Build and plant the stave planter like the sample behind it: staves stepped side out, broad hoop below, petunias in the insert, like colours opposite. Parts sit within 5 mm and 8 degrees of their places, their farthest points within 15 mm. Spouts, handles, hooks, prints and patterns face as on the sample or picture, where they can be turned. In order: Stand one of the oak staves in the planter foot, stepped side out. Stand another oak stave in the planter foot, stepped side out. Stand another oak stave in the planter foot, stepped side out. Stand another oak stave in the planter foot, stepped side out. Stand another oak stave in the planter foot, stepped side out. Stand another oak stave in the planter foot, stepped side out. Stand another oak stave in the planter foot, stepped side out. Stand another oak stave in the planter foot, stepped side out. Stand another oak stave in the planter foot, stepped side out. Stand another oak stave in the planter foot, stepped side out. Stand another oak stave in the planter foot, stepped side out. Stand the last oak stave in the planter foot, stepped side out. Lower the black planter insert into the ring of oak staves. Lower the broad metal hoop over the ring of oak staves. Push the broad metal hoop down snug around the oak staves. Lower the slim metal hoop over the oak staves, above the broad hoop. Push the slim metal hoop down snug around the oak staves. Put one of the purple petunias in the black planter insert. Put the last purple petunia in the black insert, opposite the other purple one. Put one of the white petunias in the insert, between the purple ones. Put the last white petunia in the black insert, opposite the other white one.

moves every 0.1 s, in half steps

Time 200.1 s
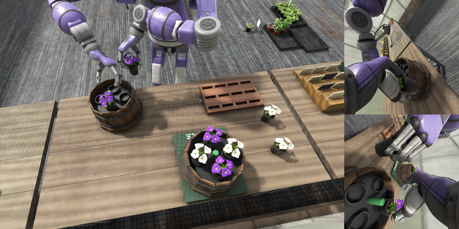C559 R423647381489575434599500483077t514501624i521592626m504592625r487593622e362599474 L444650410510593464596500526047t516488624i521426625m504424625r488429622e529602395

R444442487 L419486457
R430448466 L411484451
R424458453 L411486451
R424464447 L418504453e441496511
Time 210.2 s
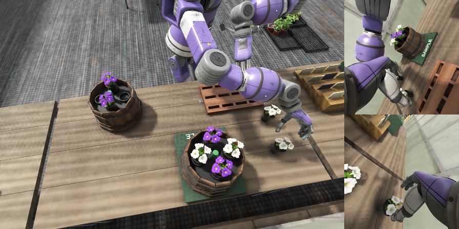C559 R621674328493593464598500480077t514501624i521592626m504592625r487593622e530607357 L574644393537593492522500598076t515499624i522408625m504408625r487407622e630602453

hold
hold
hold
R499514498 L520516496500502500500
R499532496 L541534490500506500500
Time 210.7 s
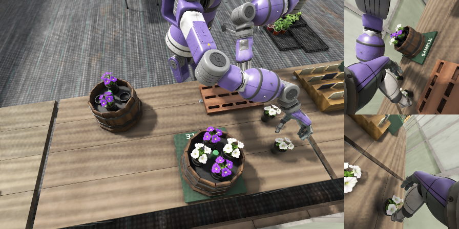C559 R621676328493593463598500481077t514501624i521592626m504592625r487593622e530608358 L577647392537593491523500597076t515499624i522408625m504408625r487407622e631603455

R499546490 L563554486500508500500
R497548482 L576564482500508500500
R496552478 L582570482500510500500
R496550478 L582568482500512500500
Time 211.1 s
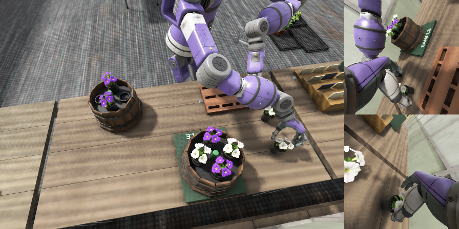C559 R620687325493593464598500481077t514501624i521592626m504592625r487593622e532613359 L593661389536593489530499595076t515499624i522408625m504408625r487407622e638609466

R494548481 L580568483500510500500e522518548
R495544483t501503500i500498500m500497500r500498500 L576566482498510501500e515514537
R498534486t501505500i500496500m500495500r500496500 L559548487498508501500
R497524490m500495500r500496500 L538532493
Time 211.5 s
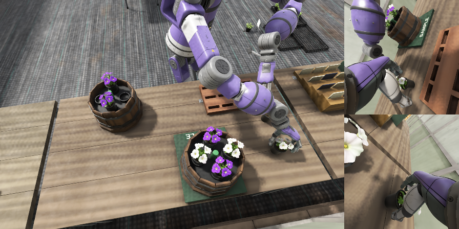C559 R620696321493593464598500481070t515504624i521589626m504589625r488590622e535618362 L608673385535593486536500593076t515499624i522408625m504408625r487407622e642612474

R499510496t500505500i500496500m500495500r500496500 L518514497
Rt500505500i500496500m500495500r500496500 L504506499
Ri500496500m500495500r500496500
Rt500504500i500496500m500495500r500495500
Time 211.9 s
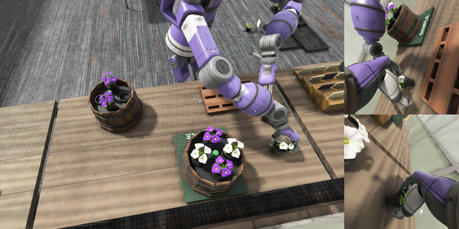C559 R619696321493593463598500481060t515509624i521584626m504583625r488585622e535619362 L609674385535593486536500593076t515499624i522408625m504408625r487407622e642613475

Rt500504500i500496500m500495500r500495500
Rt500504500i500496500m500495500r500495500
Rt500504500i500495500m500495500r500495500
Rt500499500i500495500m501500500r500495500
